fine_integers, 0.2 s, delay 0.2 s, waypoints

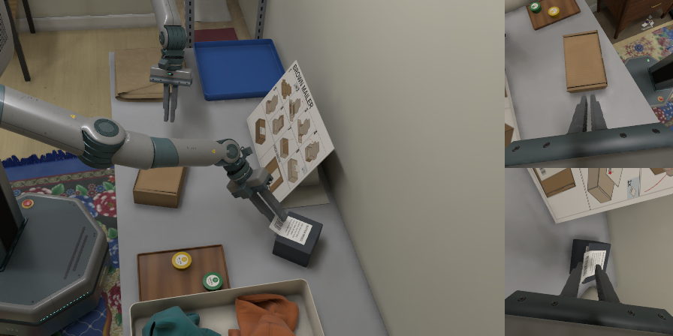R 935 -166 882, 67 -22 -71, 67 -22 71, 30. L 554 157 916, 1 -41 -91, -100 -1 0, 9. Base. Camera 837 -1083 2092, 0 67 -74, 99 9 9
93525,-16575,88162,19728,14314,5943,3045,55368,15672,91608,19983,-19845,4278,857,0,0,0

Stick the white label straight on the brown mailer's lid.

93471,-16522,88170,19728,14316,5950,1445,55338,15707,91615,20049,-19912,4181,928,-2,1,5
